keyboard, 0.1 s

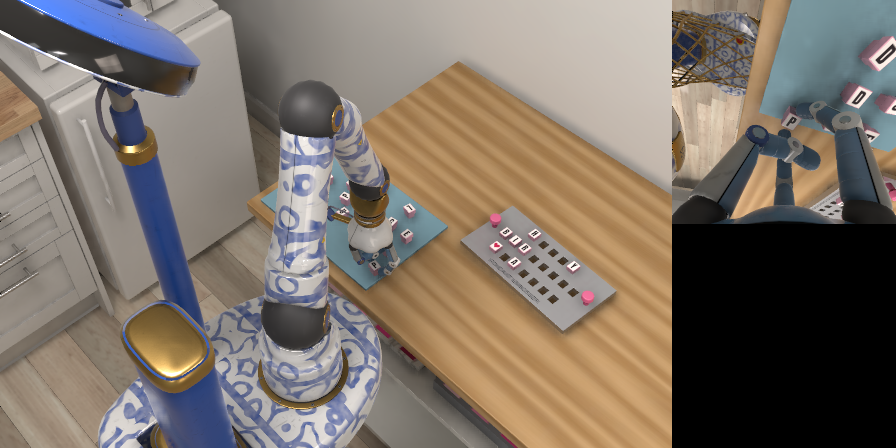R 3 1474 1133, -1 100 -1, 85 1 53, 36, tips 0 29 102, 21 12 147, -21 13 147. Base. Camera 1513, -3 76 65, 100 5 0

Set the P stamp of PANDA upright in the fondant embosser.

> x1 index -3 -2 0 middle 3 -2 0
